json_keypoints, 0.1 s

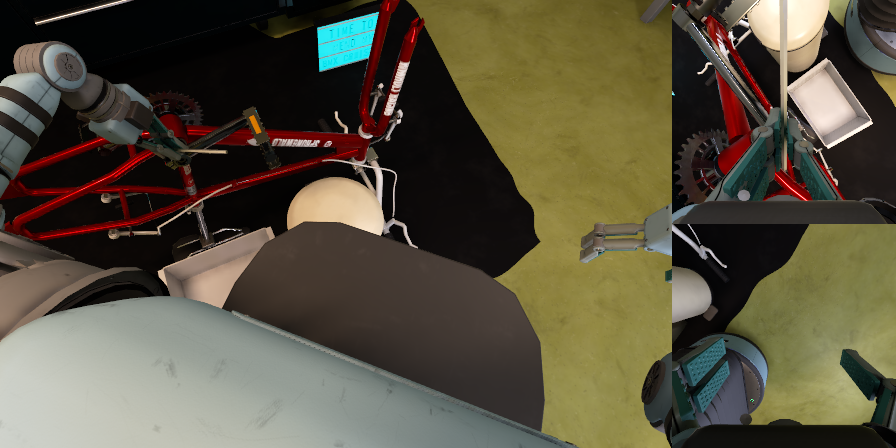R 429 -354 629, 0 0 -100, 0 -100 0, 120. L 368 467 625, 22 -23 -95, -97 -17 -19, 4. Camera 78 22 1192, 40 15 -90, 35 -94 0
{"right": {"points": [428.9, -353.6, 748.8, 428.8, -283.7, 628.8, 428.9, -423.7, 628.9]}, "left": {"points": [341.3, 495.0, 738.9, 356.7, 465.4, 623.0, 379.9, 469.5, 627.6]}}

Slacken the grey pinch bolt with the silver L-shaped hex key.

{"left": {"points": [341.7, 494.1, 738.7, 359.1, 464.9, 623.2, 378.4, 468.3, 627.0]}}
